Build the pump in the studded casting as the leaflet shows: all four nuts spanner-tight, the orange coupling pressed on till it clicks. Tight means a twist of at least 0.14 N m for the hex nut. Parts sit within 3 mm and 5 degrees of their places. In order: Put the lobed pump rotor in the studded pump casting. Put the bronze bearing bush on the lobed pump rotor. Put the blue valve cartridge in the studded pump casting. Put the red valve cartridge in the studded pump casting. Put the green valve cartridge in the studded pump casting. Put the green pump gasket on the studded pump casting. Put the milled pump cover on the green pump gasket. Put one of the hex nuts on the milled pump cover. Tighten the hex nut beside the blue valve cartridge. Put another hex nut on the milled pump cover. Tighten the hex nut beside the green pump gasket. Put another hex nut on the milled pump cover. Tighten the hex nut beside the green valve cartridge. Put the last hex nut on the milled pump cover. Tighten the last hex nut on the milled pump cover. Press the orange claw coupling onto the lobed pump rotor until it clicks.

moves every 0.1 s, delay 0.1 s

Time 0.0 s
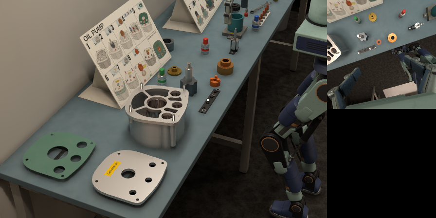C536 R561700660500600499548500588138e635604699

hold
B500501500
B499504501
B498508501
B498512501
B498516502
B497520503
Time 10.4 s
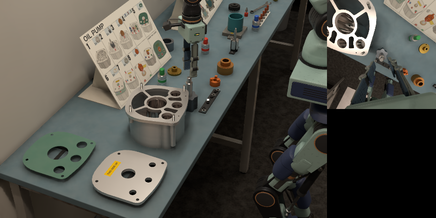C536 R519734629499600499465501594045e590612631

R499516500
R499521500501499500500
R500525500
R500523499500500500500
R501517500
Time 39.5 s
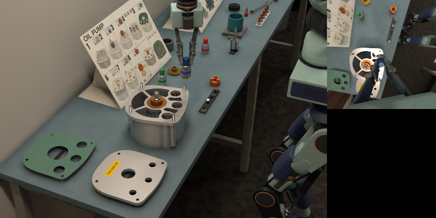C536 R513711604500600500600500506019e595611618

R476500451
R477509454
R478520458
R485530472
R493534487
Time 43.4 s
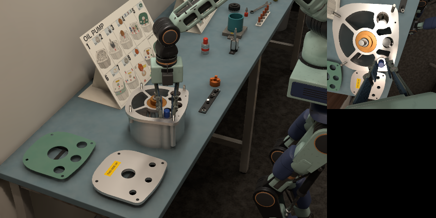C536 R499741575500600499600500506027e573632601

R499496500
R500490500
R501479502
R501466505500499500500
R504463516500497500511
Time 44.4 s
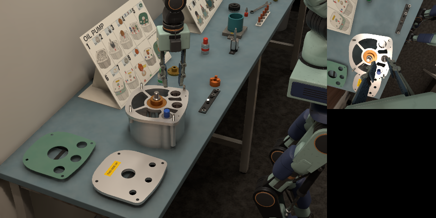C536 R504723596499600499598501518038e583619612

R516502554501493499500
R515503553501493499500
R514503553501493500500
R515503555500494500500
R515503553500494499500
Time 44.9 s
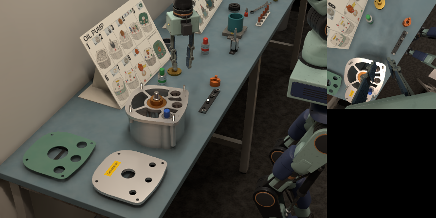C536 R512725626499600499595501531038e589613625

R514503553501493499500
R515503552501493500500
R516503554501494500500
R515503553500494500500
R514504553500493500500
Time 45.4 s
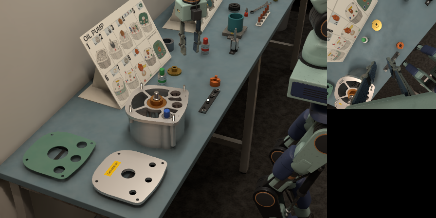C536 R521727655499600499591501542038e593611635

R515503554501493500500
R515503553501494500500
R515503553501494500500
R515503554501493499500
R515503555501493499500
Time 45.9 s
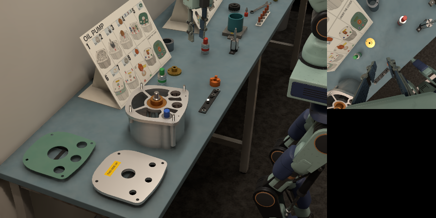C536 R528729684499600499585501553038e593612645

R515503553500494500500
R515504554500494500500
R515505553501493500500
R514510551501492500500e493512524
R514517549501492501500e491516526
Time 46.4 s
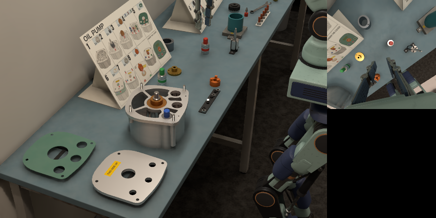C536 R536731713499600499577501564038e591617658

R511527541501493500500e491518527
R508536527501495500500e490519524
R504534513
R501524504
R500513500
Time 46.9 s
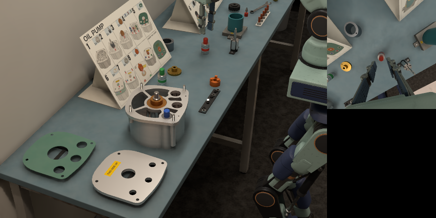C536 R541746729499600499571501571038e585626671

R499506499
hold
R500500500
hold
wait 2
R500504499500499500500
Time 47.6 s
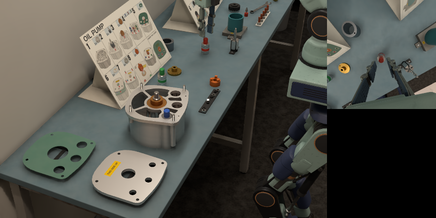C536 R541749729499600500571501570038e584627672

R500509499
R500516500
R500520500
R500517500499500500500
R500511500500500500472
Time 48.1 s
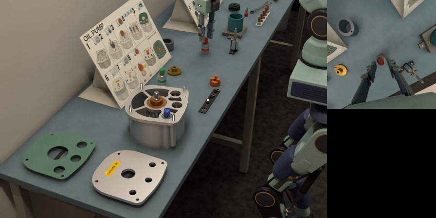C536 R540756729499600500570501571038e582630674

R500506500
hold
hold
hold
R500500500
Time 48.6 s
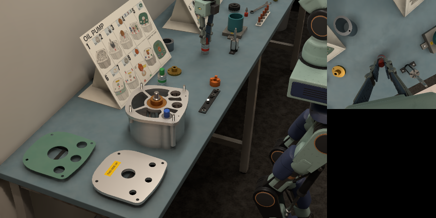C536 R540758729499600500570501571019e581632675

hold
hold
R500494500
R500486500
R500472499
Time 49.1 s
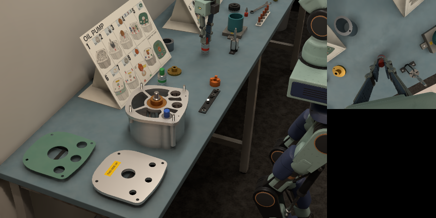C536 R540757729499600500570501571019e582631675

R500460497
R497453490
R495453480
R492459468
R490467460
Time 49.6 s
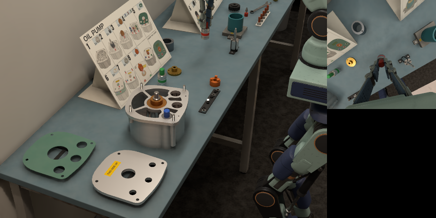C536 R539735722499600500570501571019e588622666

R488476454
R488483451
R487489450
R487491449
R487492448
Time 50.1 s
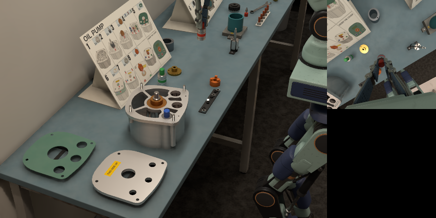C536 R533725697499600500570500571019e594613652

R488492449
R487492449
R487493448
R488493449
R487492448
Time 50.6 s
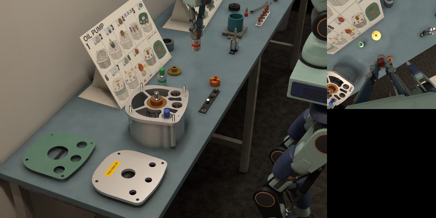C536 R526721669500600500570500571019e598609641

R487491448
R487492449
R487493449
R487493449
R487492448
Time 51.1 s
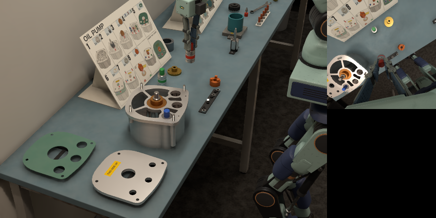C536 R519717640500600500570500571019e598608633

R488492449
R488492450
R487493448
R487494448
R487495449
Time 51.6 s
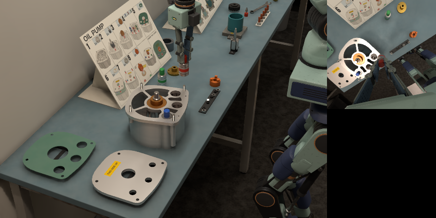C536 R513713612500600500570500571019e594611626

R488503450
R489514455
R492524470
R496529485
R499524496
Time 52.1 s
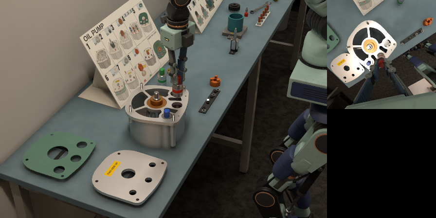C536 R507720590500600500570500571019e585617617

R500515500
R500507501
hold
hold
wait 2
R500501501499499500500
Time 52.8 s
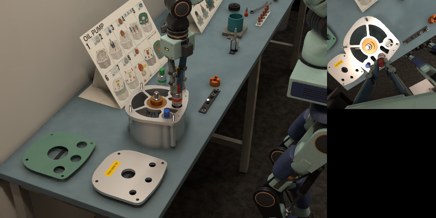C536 R507727590500600499570500571019e582619616

R500502501
R500504501
R500505500
R501506500
R501506500
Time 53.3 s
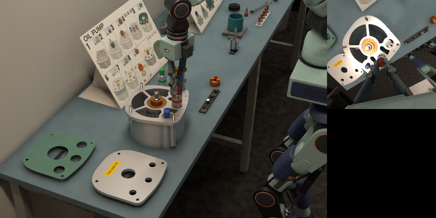C536 R507728590500600499570501572019e581619616

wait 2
R500499500
hold
R500500500
R500504500
R500509500
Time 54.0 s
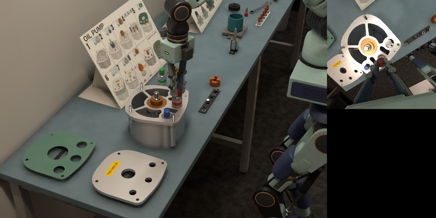C536 R507730590500600499570501572019e581620616

R500515500
R500518500
R500515500
R500510500
R500506500
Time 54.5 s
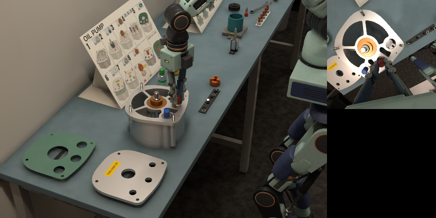C536 R507738590500600499570501572019e578622615

R501505501
hold
R500501500
hold
hold
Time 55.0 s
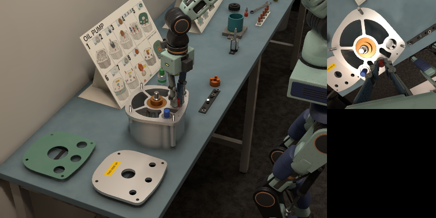C536 R507741590500600499570501572019e577623615

R500501500500500500510
R500501500500500500508
hold
hold
R500497500
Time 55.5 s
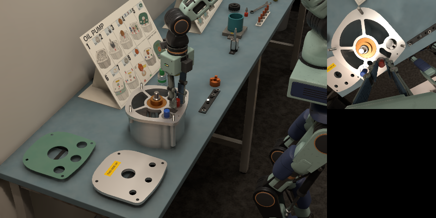C536 R507741590500600499570501572027e577623615

R500491500
R500480501
R500469503500499500500
R498465513500496501511
R495471529500493500500
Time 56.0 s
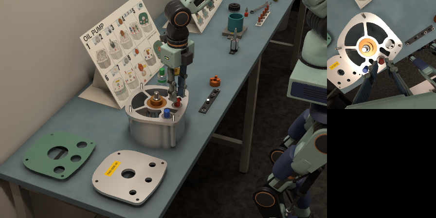C536 R507733591500600499569501572027e580620616

R493482543500491499500
R492494549500490499500
R492502550500491500500
R492505552500491500500
R492506552501492500500
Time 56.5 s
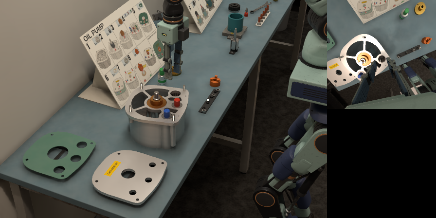C536 R503725612500600498557501582038e582617626

R491506552501492500500
R492506551500492500500
R492506552500491501500
R492507551501491501500
R491508550501491500500
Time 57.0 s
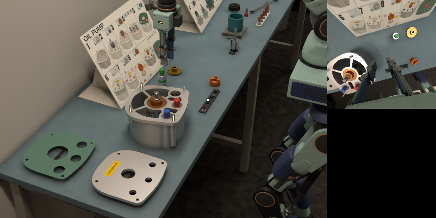C536 R499728641500600498543502590038e578620637

R492514548501491500500
R493523546500491500500
R495530535500492501500
R496535521501494501500
R499531509
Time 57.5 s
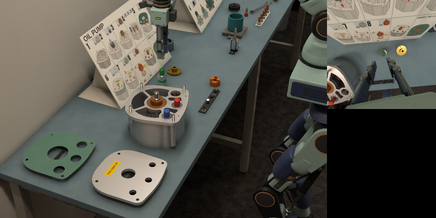C536 R495738665500600498527502596038e571628649

R500523503501499500500
R500512501
hold
R500501499
hold
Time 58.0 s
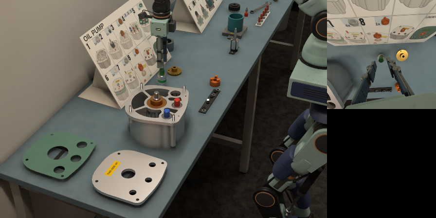C536 R494748668500600499525501597038e567633651

R500500500
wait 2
R500504500
R500510500
R500517500
R499520500
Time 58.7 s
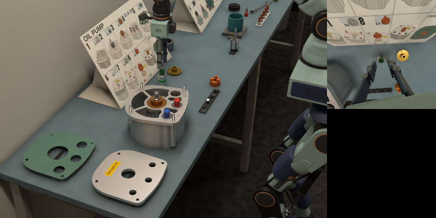C536 R494750668499600499525501597038e567633651

R499517499
R500511500500500500472
R500506500
hold
hold
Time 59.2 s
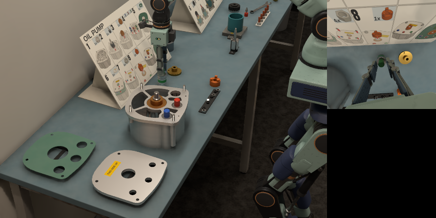C536 R494758668500600499525501597027e564637652

hold
R500494500
R500486500
R500472499
R501460496
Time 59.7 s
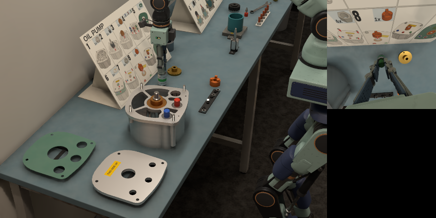C536 R494756668500600499525501597019e565636652

R503455486
R505456475
R507462465
R508468459
R508473455
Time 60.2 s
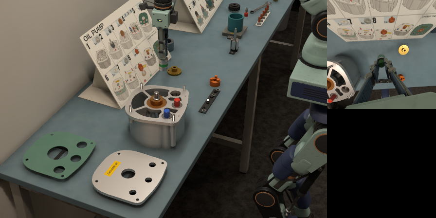C536 R496734658499600500525501597019e574625645

R509476453
R509477452
R509478451
R509478452
R510480451
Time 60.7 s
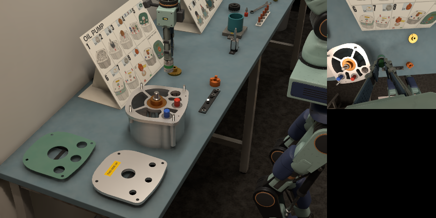C536 R501721633499600500525500597019e582617635

R510489452
R509500454
R506515468
R503526485
R500525496
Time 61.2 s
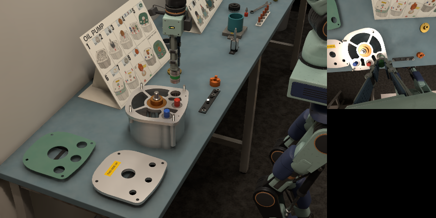C536 R506718609500600500525500597019e585615627

R500515499
R500506500
R500501501
hold
hold
